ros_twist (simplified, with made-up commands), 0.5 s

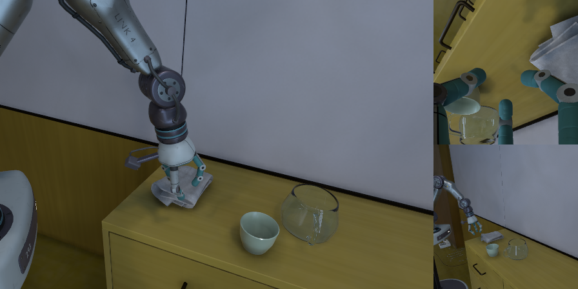R 424 27 865, 26 2 -97, 55 82 16, 38, tips 0 -29 122, 21 12 122, -21 12 122. Camera 229 -391 1180, 49 77 -41, 87 -48 13

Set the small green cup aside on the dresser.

twist: {linear: {x: 0.135, y: -0.161, z: -0.037}, angular: {x: -0.09, y: -0.19, z: -0.16}}
gripper: {position: 0.044}
thumb: {thumb_x: 0.000, thumb_y: -0.002, thumb_z: 0.002}
index: {index_x: 0.011, index_y: 0.007, index_z: 0.004}
middle: {middle_x: -0.011, middle_y: 0.008, middle_z: 0.004}
